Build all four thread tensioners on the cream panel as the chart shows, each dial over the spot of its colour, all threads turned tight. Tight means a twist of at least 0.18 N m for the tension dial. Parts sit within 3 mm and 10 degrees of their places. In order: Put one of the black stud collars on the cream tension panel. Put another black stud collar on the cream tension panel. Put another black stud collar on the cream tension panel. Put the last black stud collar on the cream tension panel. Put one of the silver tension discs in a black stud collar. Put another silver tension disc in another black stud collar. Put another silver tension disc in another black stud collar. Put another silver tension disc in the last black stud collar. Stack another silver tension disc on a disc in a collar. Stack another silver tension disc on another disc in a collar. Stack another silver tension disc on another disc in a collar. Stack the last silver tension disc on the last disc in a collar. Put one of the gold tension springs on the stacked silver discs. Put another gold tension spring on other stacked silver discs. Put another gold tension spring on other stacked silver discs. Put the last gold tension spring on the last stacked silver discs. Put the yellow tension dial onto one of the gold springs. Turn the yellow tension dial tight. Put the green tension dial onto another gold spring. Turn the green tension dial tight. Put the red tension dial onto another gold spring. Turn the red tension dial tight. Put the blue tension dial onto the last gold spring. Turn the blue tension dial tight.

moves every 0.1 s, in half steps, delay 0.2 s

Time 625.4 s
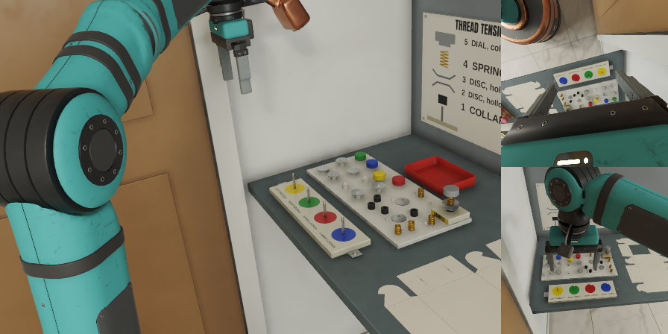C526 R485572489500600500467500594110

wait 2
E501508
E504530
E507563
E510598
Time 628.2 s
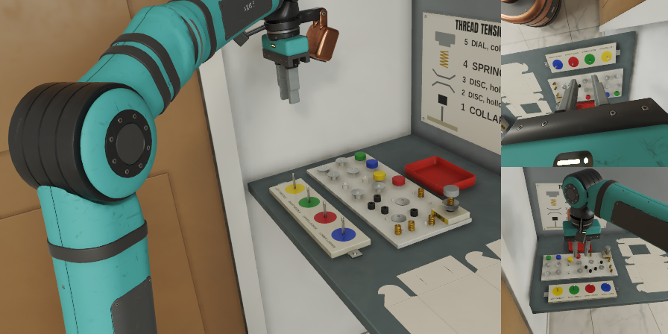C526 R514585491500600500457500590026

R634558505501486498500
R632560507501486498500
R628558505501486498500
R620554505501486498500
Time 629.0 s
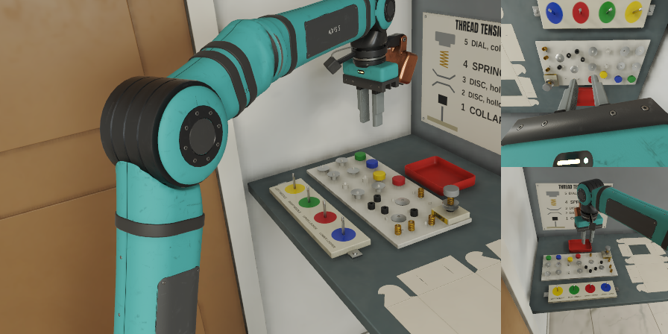C526 R554603494500600500444500583026

R522508500
R513504499501498498500
hold
hold
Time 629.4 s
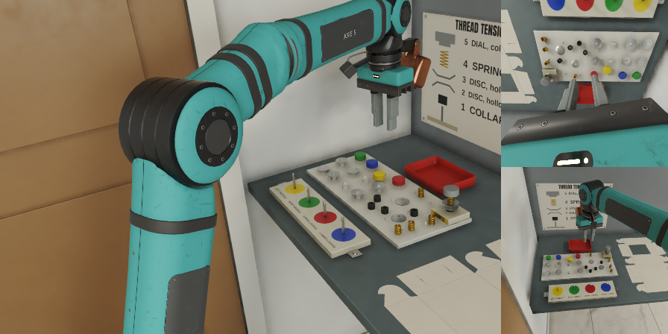C526 R560606494499600500443499582026

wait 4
R498494496
hold
hold
hold
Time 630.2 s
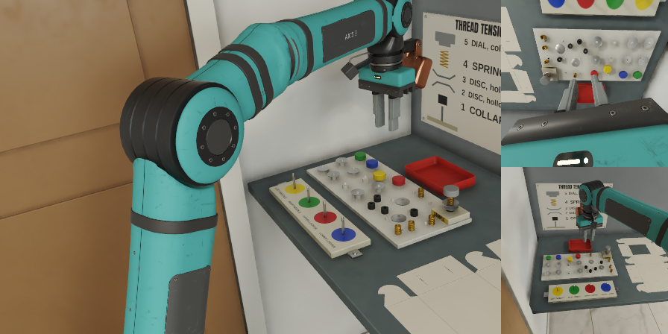C526 R561606494500600500442500582026

hold
R495516497500496500500
R491540496498490499500
R486574495498484499500
R482598494500480500500
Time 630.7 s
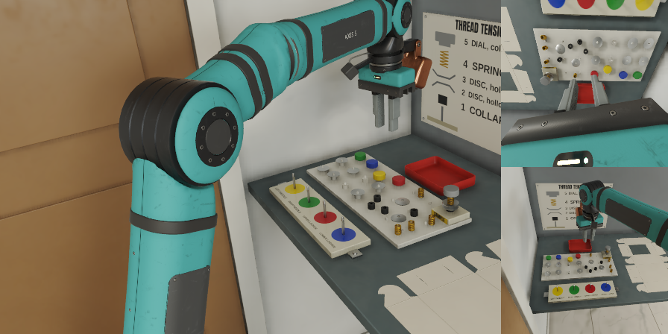C526 R561607494500600500442500581026

R479616494500476500500
R477622494500474500500
R478620494500474500500
R480608495500478500500
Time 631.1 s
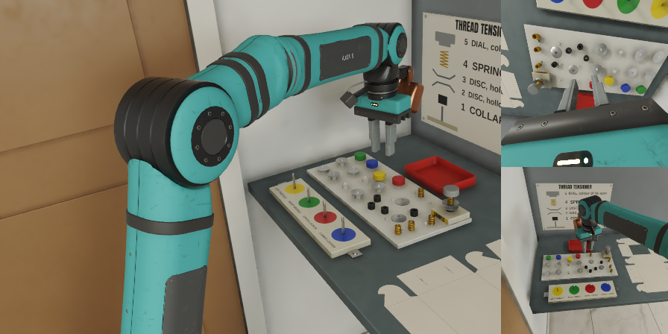C526 R558623493500600500433500574026

R484584493500482500500
R487560495500488500500
R493536495
R496520498
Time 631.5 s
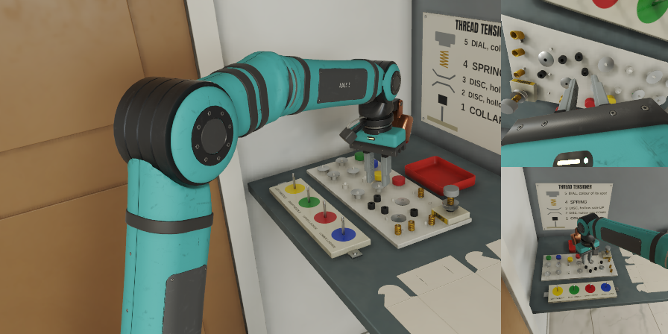C526 R555640493500600499425500566026

hold
R499502498
hold
hold
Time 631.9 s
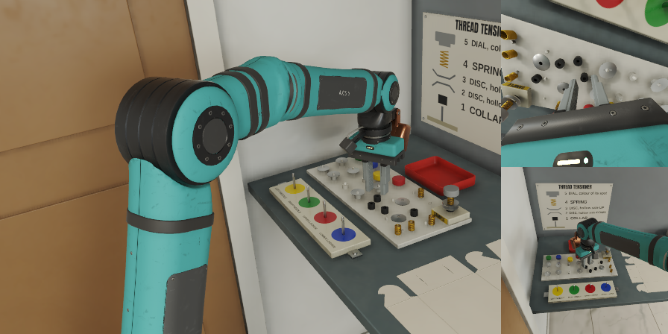C526 R554644493500600499423500564026

R499512496
R499524496
R497530497
R499522498
R499512498
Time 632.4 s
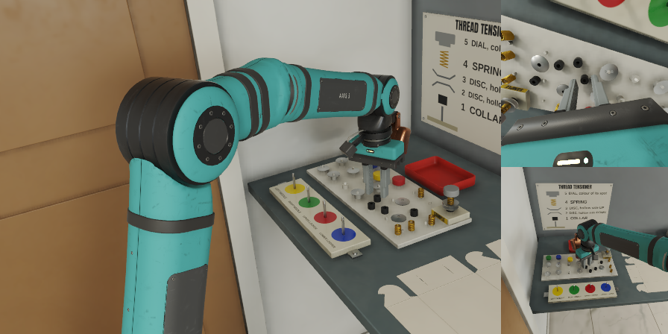C526 R554646493500600499423500564026

hold
hold
R499498498502498499484
hold
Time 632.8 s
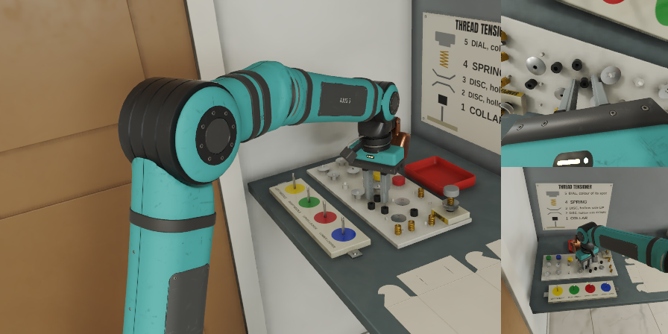C526 R554649493500600499423500564026

R499496498
hold
hold
R500496497501500502494
hold
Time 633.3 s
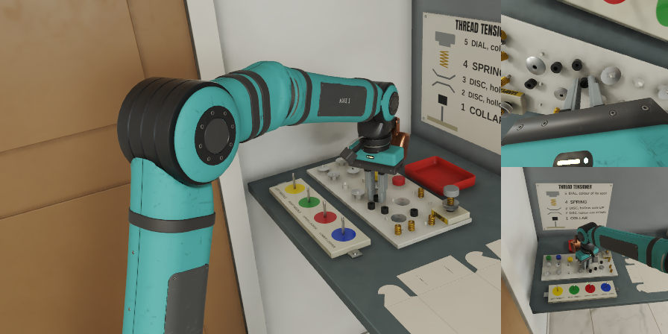C526 R554649493501600500423500564015

hold
hold
R497476500
R493454501
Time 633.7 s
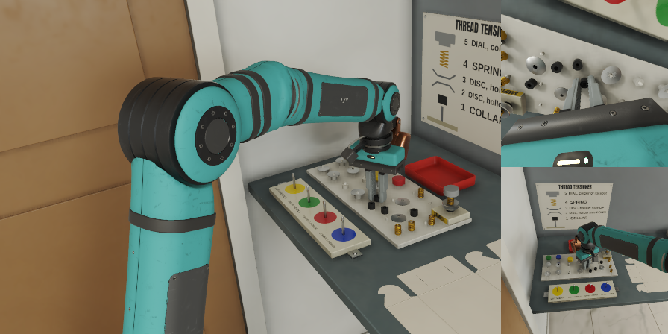C526 R555649493500600500423500564015

R469434513
R442432527
R412444544
R391458554
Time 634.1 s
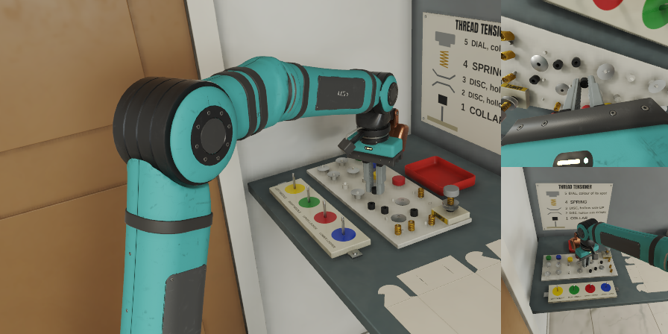C526 R551641494500600500423500564015

R382470558
R378476559
R376478561
R376480561
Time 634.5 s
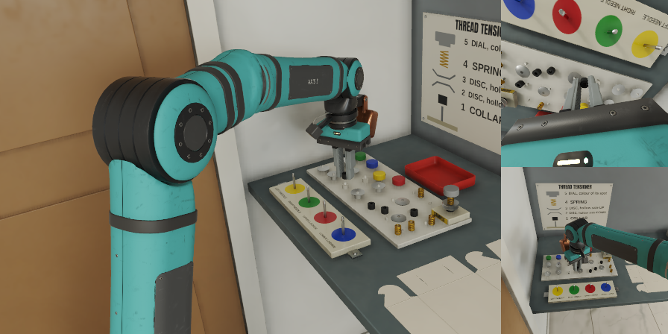C526 R534636503500600500423500564015

R382480558
R396486552
R424500537
R453514521
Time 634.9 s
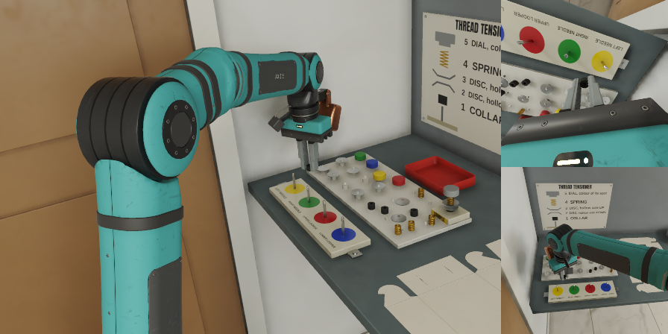C526 R517633512500600500423500564015

R478520508
R491516502
R497508500
hold
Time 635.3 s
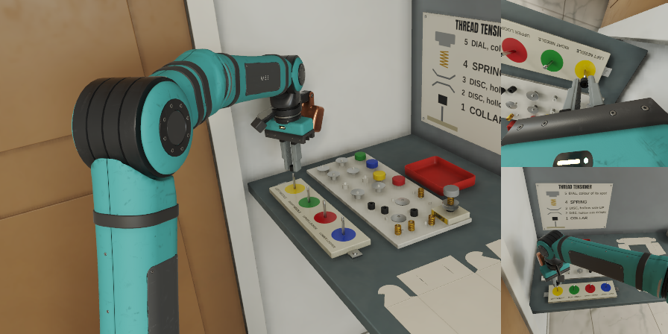C526 R509636516500600500423500564015

hold
hold
R499504498
R499508498
R499510498
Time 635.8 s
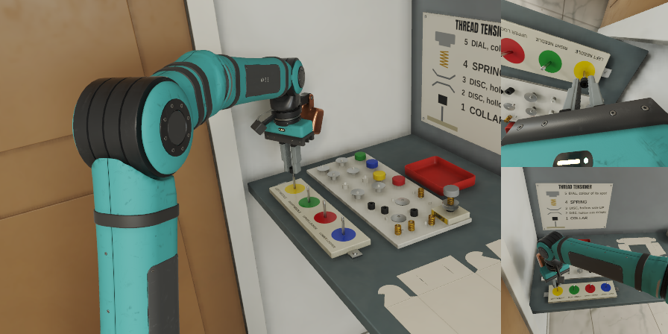C526 R509637516500600500423500564015

R499508498
hold
hold
hold
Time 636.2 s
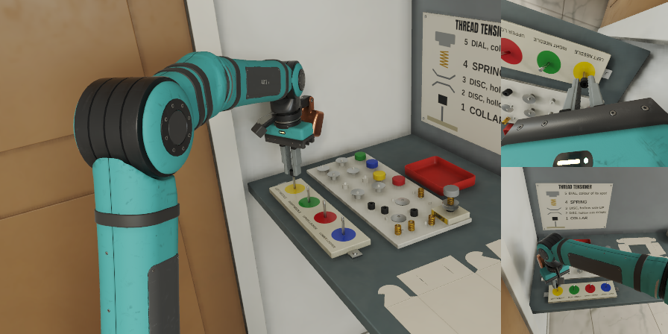C526 R509638516500600500423500564015

hold
R498502494
R498508494
R499508496
R501504502
R498500501
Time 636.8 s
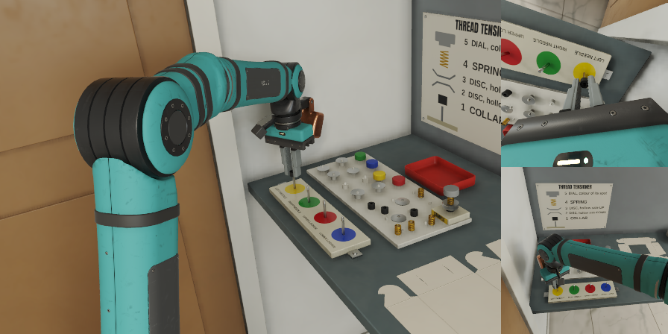C526 R509640516500600500423500564015

R498502501
R497500497
R501500494
R501508494
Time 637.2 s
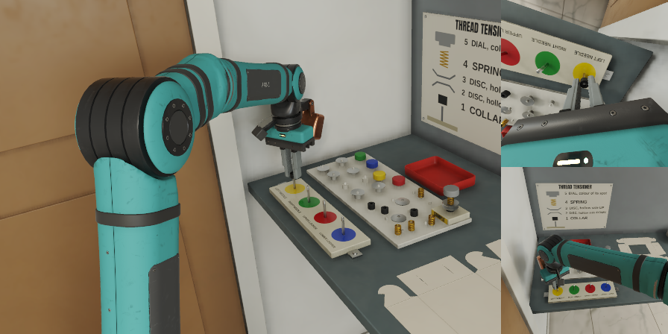C526 R509640516500600500423500564015

R500520497
R499532498
R499538498
R499532498
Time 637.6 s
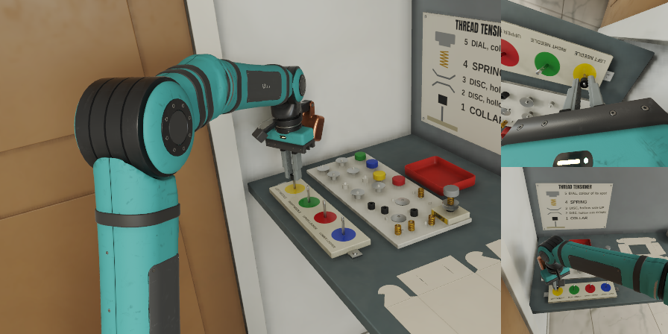C526 R509642516500600501423499564015

R499522498
R499512498
hold
hold
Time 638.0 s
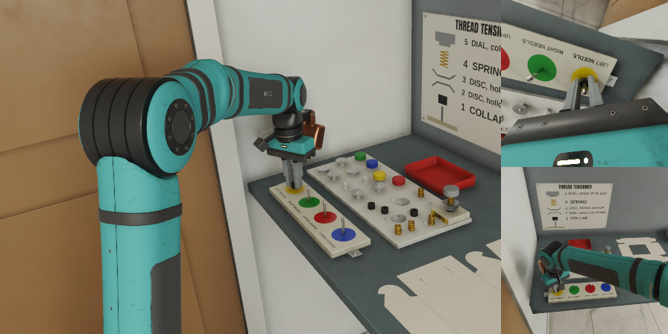C526 R509647516500600500423500564015

hold
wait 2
R499498498500500500510
R499498498500500500508
hold
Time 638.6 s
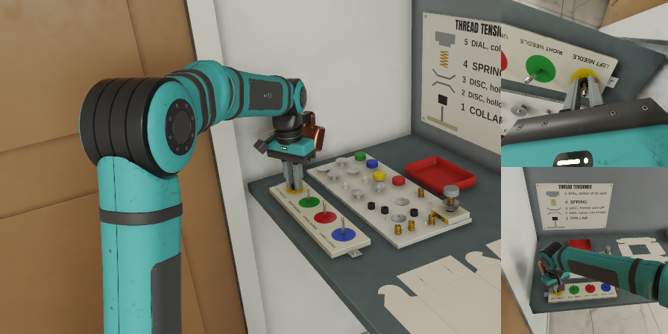C526 R509648516500600500423500564021

hold
R499482496
R499460496
R505432493500498500500
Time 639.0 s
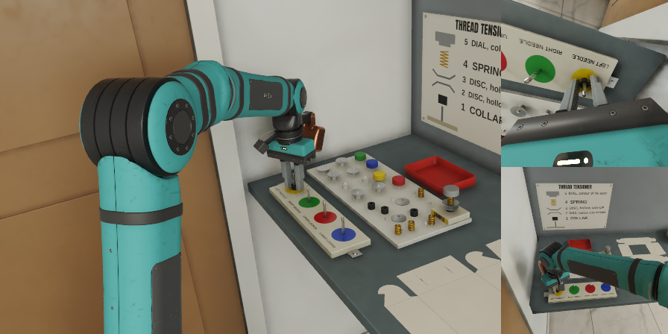C526 R509648516500600500423500564023

R516414484500492500500
R539422468500482500500
R567450446500466500500
R591482428500454500503
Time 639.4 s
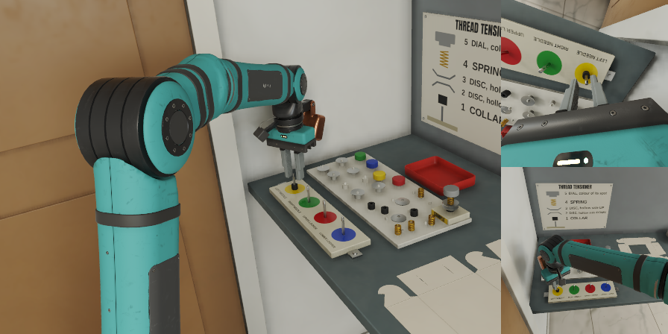C526 R511637515500600500421500561023

R607504416499446498500
R614512410499444498500
R615512409499442498500
R614514408500444500500
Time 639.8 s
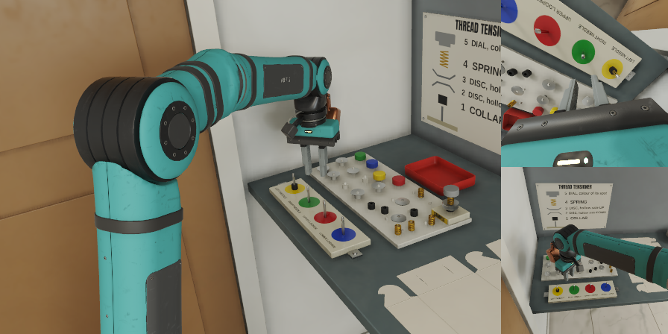C526 R525636505500600500409500541026

R611516412500444500500
R593522425500454500500
R567528447500466498500
R538532469500480498500
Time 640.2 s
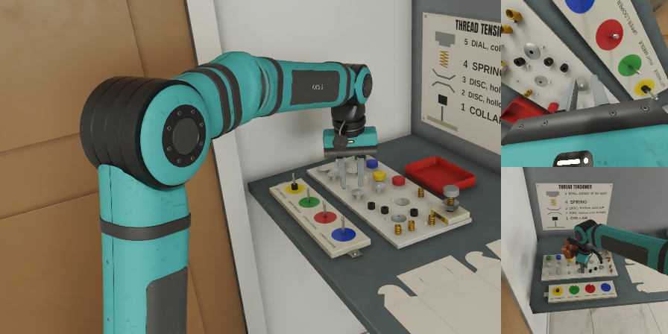C526 R543638491499600500401499511026

R515526485
R504516492
hold
hold
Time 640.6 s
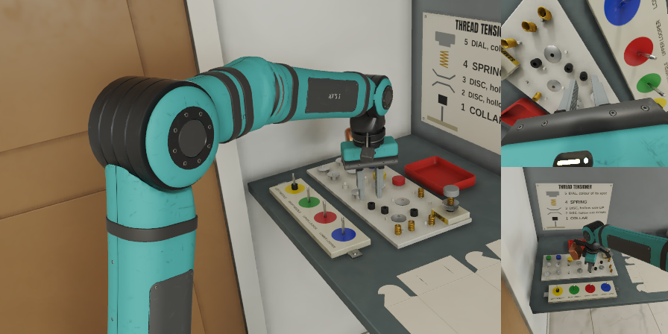C526 R549643486500600500400500500026

R500498498
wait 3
R498510498
R498524498
R500530498
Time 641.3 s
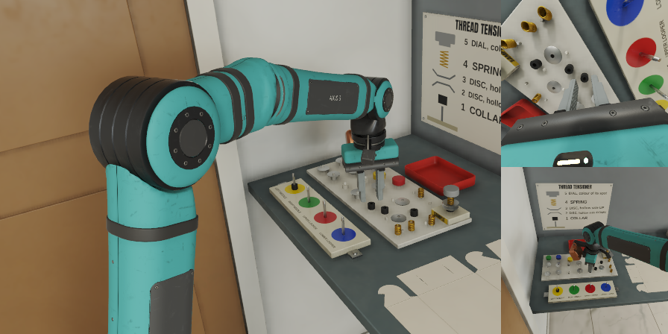C526 R550644485500600500400500500026

R500524498
hold
hold
hold
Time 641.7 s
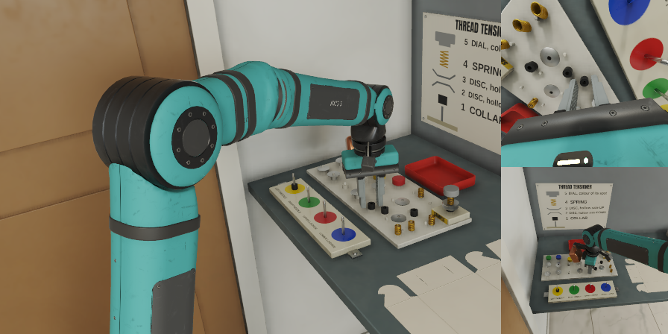C526 R550648485500600500400500500026

R498498498500500500484
hold
hold
hold
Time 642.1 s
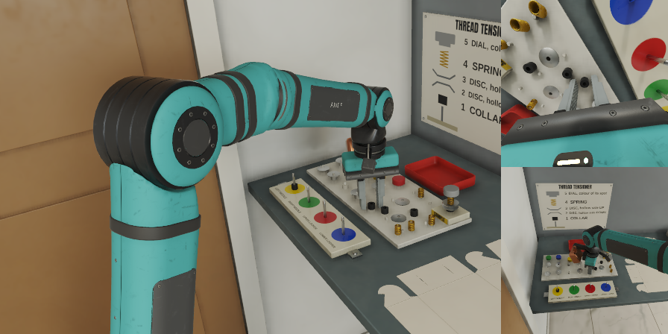C526 R550649485500600500400500500015

hold
R500498498500500500495
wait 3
R498474498
R492450500
R464430510
R432426522
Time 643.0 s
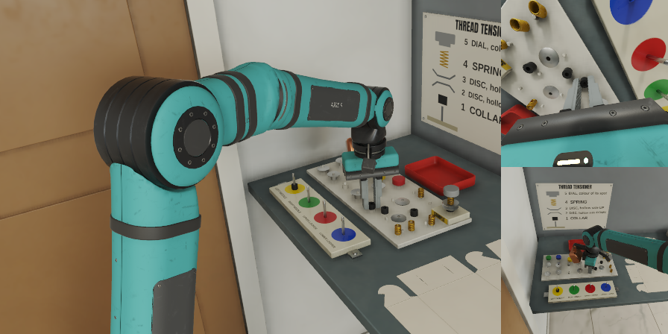C526 R550649486500600500400500500014

R400438536
R380452544
R372462548
R374470546
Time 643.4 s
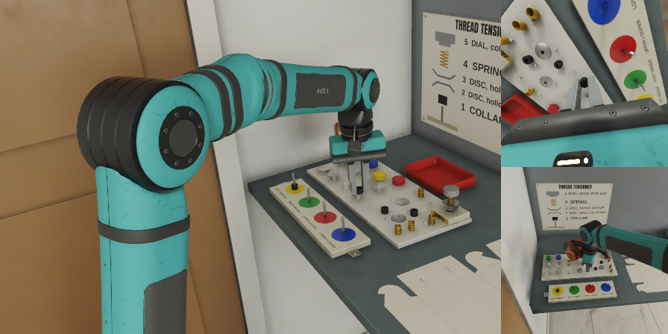C526 R539637489501600499400501500014

R394486538
R420502528
R452518514
R476524506
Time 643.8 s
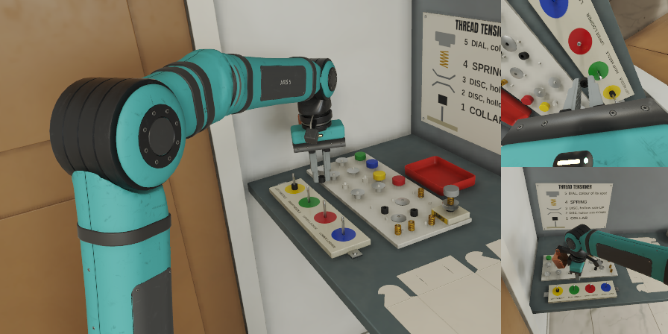C526 R522634496501600499400501500014

R490524500
R496516498
R498508498
hold
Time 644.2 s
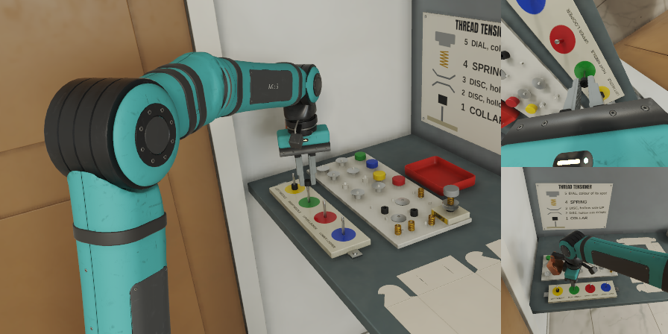C526 R516637498500600499400500500014

hold
hold
R500504496
R500508496
R500508498
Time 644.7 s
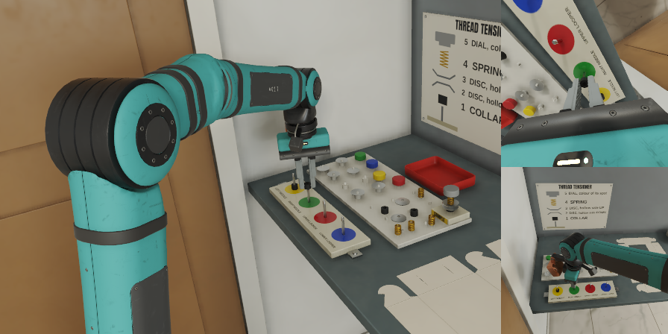C526 R516638498500600500400500500014

R498504502
hold
R496502500
R498500496
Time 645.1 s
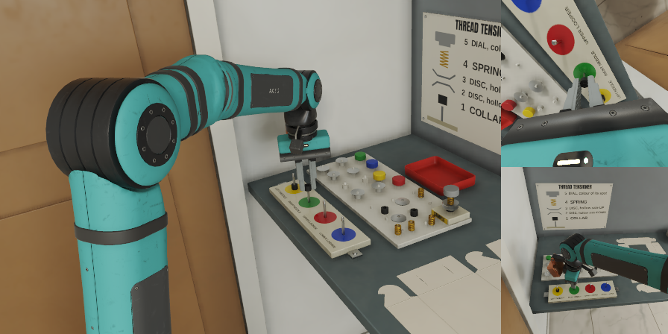C526 R516640498500600500400500500014

R502502496
R502510498
R500520498
R498530498
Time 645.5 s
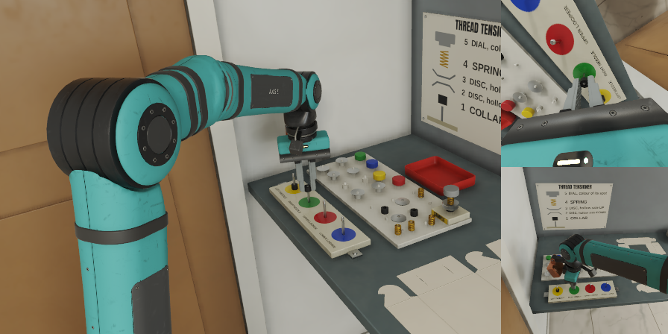C526 R516640498500600500400500500014

R498536498
R498532498
R498524498
hold
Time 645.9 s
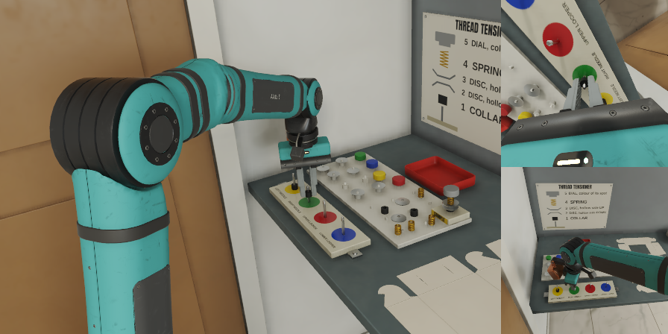C526 R516645498500600500400500500014

hold
hold
hold
R500498498502500500510
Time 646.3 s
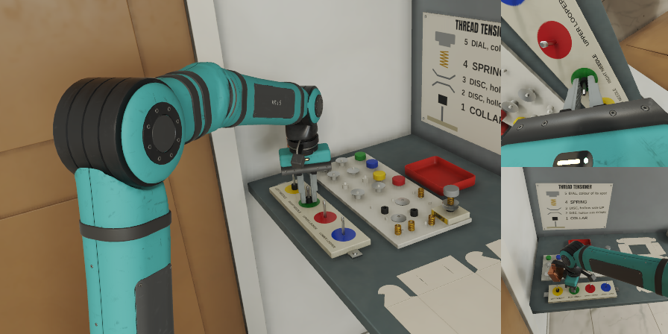C526 R516648498500600500400500500014

R500498498502500500508
hold
R498496498500500500500
R498486498
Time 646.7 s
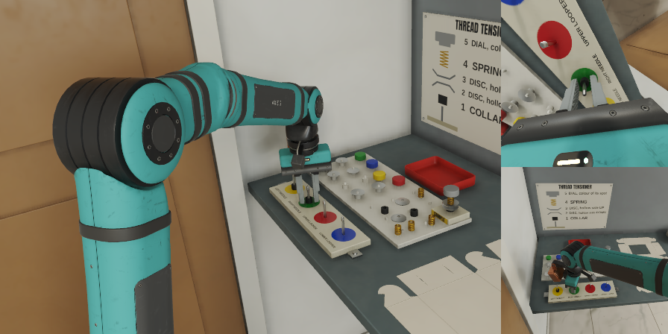C526 R516648498500600500400500500022

R498466498
R504440496
R510418492500498500500
R532424482500496500500
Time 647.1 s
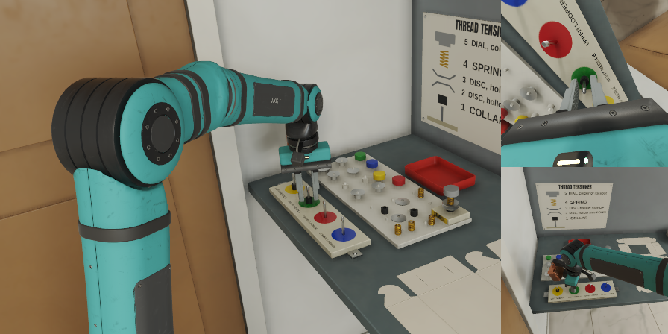C526 R516646498500600500400500500022

R560450468500492500500
R589482455500488500503
R607504446500486500500
R616516442500486500500
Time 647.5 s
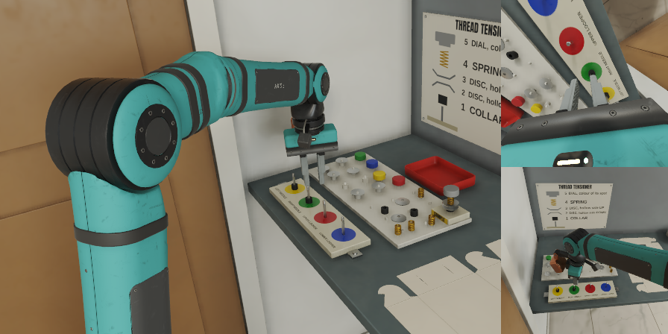C526 R522635495500600500400500497022

R618520441500486498500
R617520441500486498500
R610520445500486498500
R590520452500488500500
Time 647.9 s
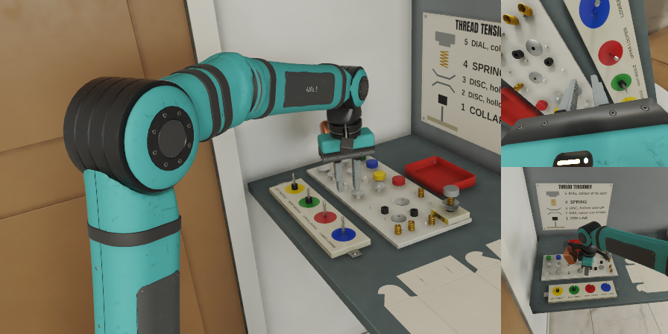C526 R540638487500600500401500489025

R563524466
R536522479500494500500
R516518490
R507512495
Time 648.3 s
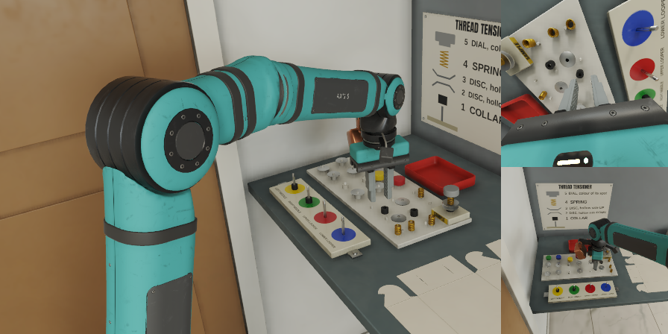C526 R554642480499600500401499483025

hold
hold
R498498498
hold
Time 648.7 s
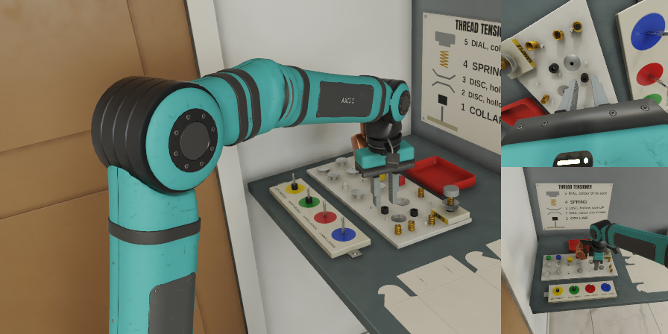C526 R556644479500600500402500482025

hold
R498510498
R498524498
R498528498
R498522500
R498510500500500498500
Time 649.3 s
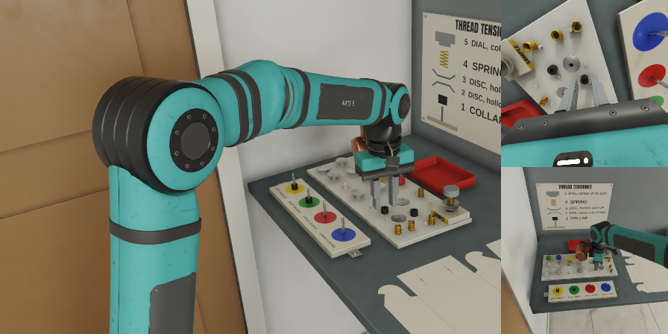C526 R556647479500600500402500482025

hold
hold
R500498498500500500484
hold
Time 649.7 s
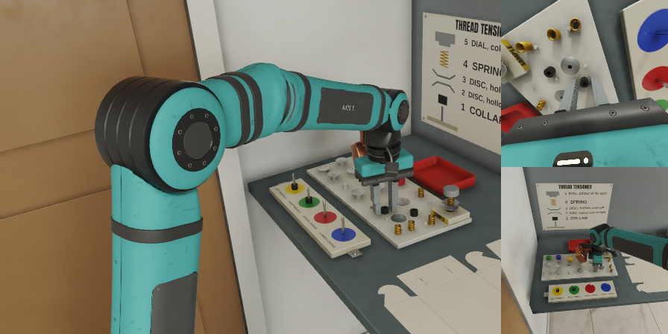C526 R556649480500600500402500482025

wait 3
R498498498500500500494
hold
hold
R496474497
R492452497
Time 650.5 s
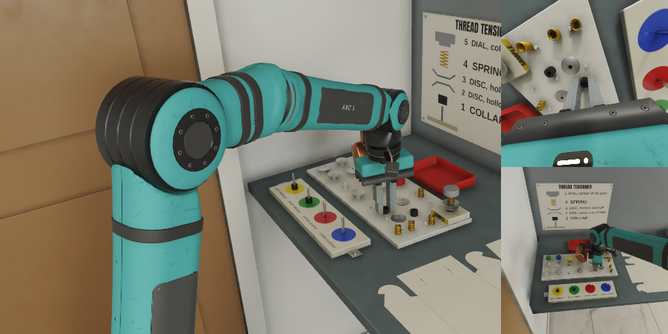C526 R556649480500600500402500482015

R466432498
R437426499
R402436500
R382448501
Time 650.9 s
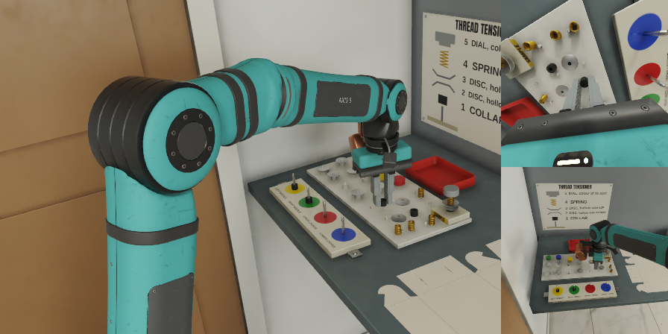C526 R553643479500600500402500482015

R370462501
R372470499
R397488497
R425504498
